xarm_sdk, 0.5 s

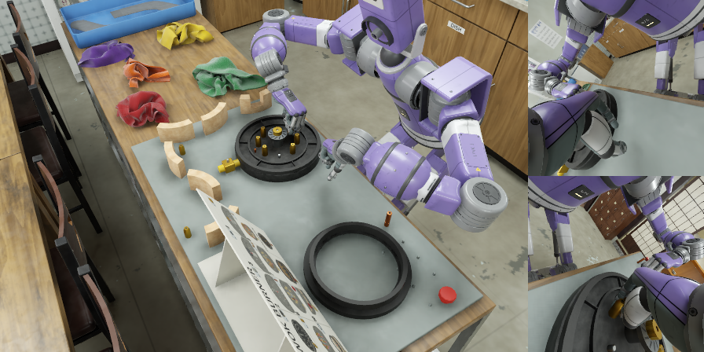R 381 -120 55, 22 14 -97, -35 94 5, 0, tips 2 54 114, 17 54 123, 7 46 62, -10 43 55. L 385 92 67, 22 -13 -97, 46 89 -2, 15, tips 15 -26 125, 15 -68 125, 7 -43 74, -10 -40 66. Base. Camera 934 775 967, -31 -62 -73, -87 49 -4
right.set_servo_cartesian([380.8, -120.1, 55.2, 176.9, 14.7, -160.2])
right.set_gripper_position(0)
right.move_thumb(1.5, 54.0, 114.2)
right.move_index(17.4, 54.4, 123.0)
right.move_middle(6.7, 45.6, 61.8)
right.move_ring(-10.0, 43.0, 55.4)
left.set_servo_cartesian([385.0, 92.5, 67.2, -178.7, 14.6, 153.1])
left.set_gripper_position(134)
left.move_thumb(14.7, -25.6, 124.8)
left.move_index(15.4, -68.5, 125.1)
left.move_middle(6.5, -43.1, 74.4)
left.move_ring(-9.8, -39.8, 66.0)
base.move(0.0, 0.0, 0.0)

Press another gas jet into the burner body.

right.set_servo_cartesian([382.7, -125.7, 66.3, 178.0, 15.4, -160.2])
right.move_thumb(14.9, 36.2, 124.1)
right.move_index(15.7, 58.3, 124.9)
right.move_middle(6.8, 44.4, 65.4)
right.move_ring(-10.0, 42.0, 57.4)
left.set_servo_cartesian([384.8, 91.7, 67.6, -178.8, 14.6, 153.1])
left.set_gripper_position(133)
left.move_thumb(14.6, -25.7, 124.8)
left.move_index(15.4, -68.0, 125.1)
left.move_middle(6.5, -43.2, 74.6)
left.move_ring(-9.8, -39.8, 66.1)
base.move(0.0, -0.5, -0.1)
